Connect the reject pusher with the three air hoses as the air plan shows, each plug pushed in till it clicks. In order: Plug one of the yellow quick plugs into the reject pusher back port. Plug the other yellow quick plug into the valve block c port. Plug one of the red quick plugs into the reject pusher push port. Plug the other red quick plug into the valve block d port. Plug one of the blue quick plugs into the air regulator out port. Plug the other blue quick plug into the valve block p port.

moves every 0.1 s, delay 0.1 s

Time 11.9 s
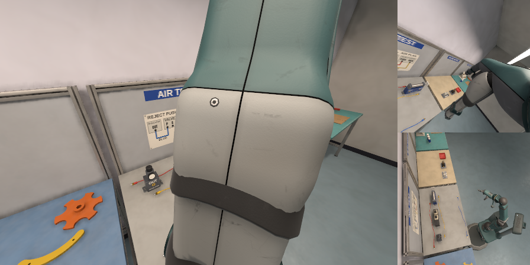C528 R532492348517588545539452579072t515488623i516605624m506544574e501543268 E456528

R500489500e496485491
hold
hold
hold
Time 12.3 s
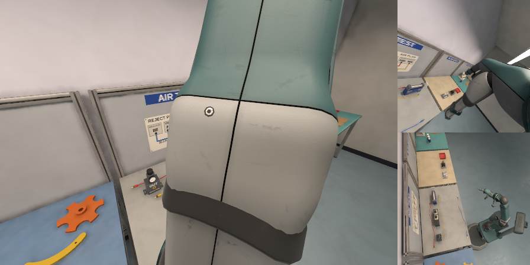C528 R532494348517588545539452579072t515488623i516605624m506544574e500542266 E456528

hold
hold
R502509518499497499500t500511501i500489501
R502518535498494498500
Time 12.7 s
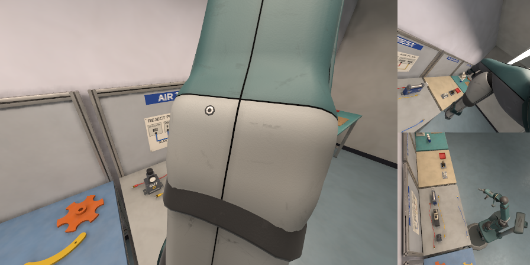C528 R532493348517588545539452579071t515488623i516605624m506543574e500542266 E456528

R501523539497493498500t500513501
R498522532498494499500t500505500i500494500
R495520525498494499500
R494521525498494498500t500508501i500489501m500500499
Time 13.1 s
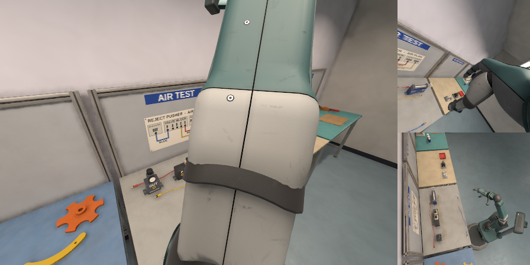C528 R532503362515589543530455584052t515501624i516592625m506543574e502542266 E456528

R492530533497492497500t500502500i500499500m500500501
R488538538496491497500m500500501
R484543538496490497500
R482544535497490496500
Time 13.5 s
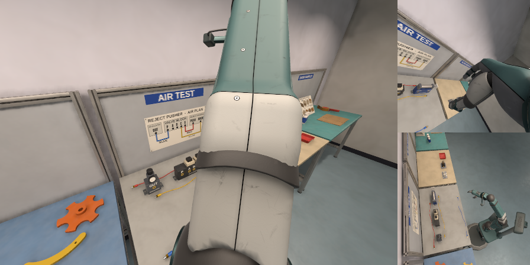C528 R529516376514591540519458589048t515504625i516589625m506543575e503542266 E456528

R480545530497490496500
R478545527496490496500
R477546524496490497500
R476546522497490497500
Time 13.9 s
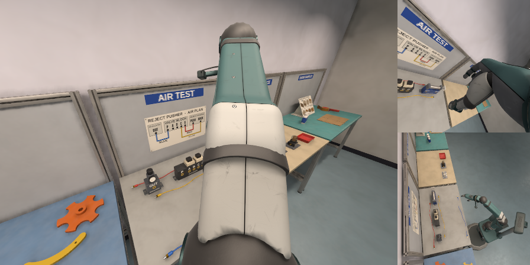C528 R521534388514592537503462593049t515503624i516590625m506544575e505542266 E456528

R475547518497490497500
R475547514497490496500
R474547510497490496500
R474547507497491497500
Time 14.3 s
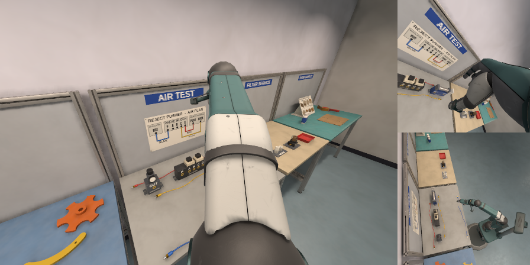C528 R512554395515593535489467594049t515503624i516590625m506544575e506542266 E456528

R474548503497491497500
R475548501497491496500
R475548504497491496500
R474549509497491496500
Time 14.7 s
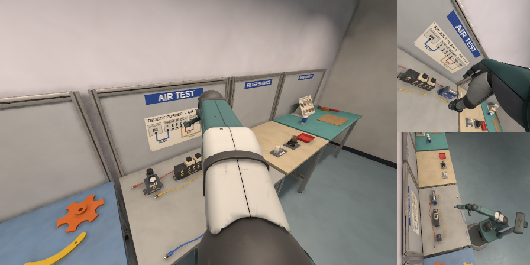C528 R502573396515593533475472593049t515503624i516590625m506544575e508542265 E456528

R473550511497491496500
R473550509498491496500
R473550506498491496500
R473550505498490496500
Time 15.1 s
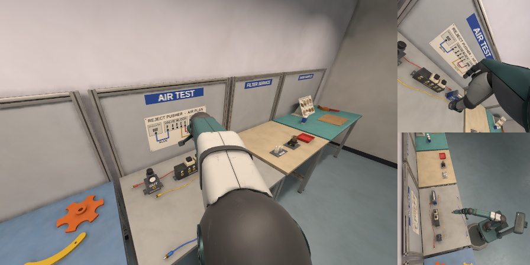C528 R494591399517594531464476590049t515503624i516590625m506544575e509541270 E456528

R472550506498491496500
R473551505498491496500
R473551503498491496500
R473551501498490496500
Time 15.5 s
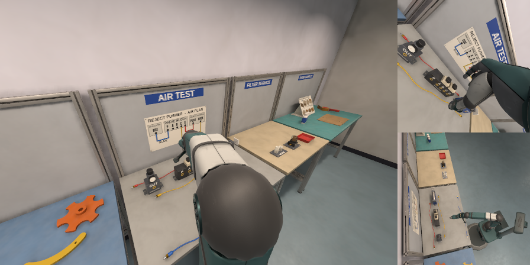C528 R482615402519593531449483584049t515503624i516590625m506544575e508541280 E456528

R473551499498490496500
R474551497498491496500
R475551494498490496500
R475551493498490495500
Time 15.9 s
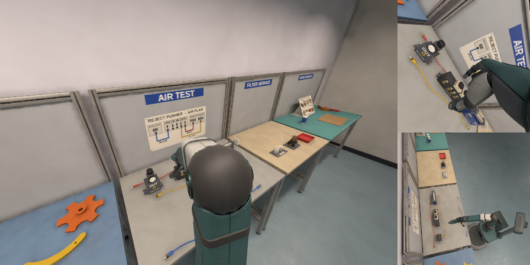C528 R473633402520593530439488578049t515503624i516590625m506544575e504541292 E456528

R476551491498490495500
R476551490499490496500
R476551489499490496500
R476549490498491496500
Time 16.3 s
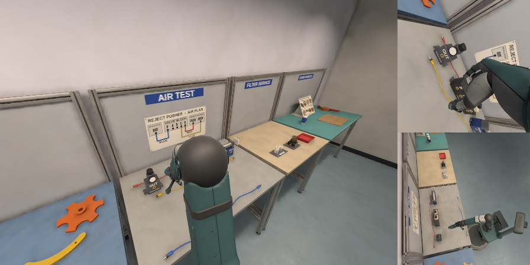C528 R463657398523592531427495568049t515503624i516590625m506544575e498545306 E456528

R480541492498492496500
R485530494499494498500
R492515495500497499500
R496505497
